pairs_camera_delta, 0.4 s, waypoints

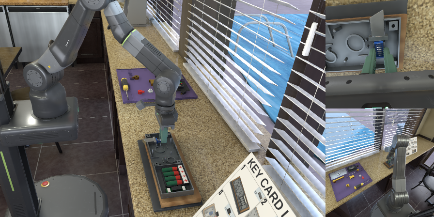R 2 109 1036, -5 86 51, -23 -50 83, 15. Base. Camera 1544, 5 -86 -51

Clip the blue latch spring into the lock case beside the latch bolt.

position x=-2 y=+7 z=+5 rotation rx=+0.3 ry=-0.1 rz=+0.2 grip=-15 | base forward=+0 left=+0 turn_left=+0.0
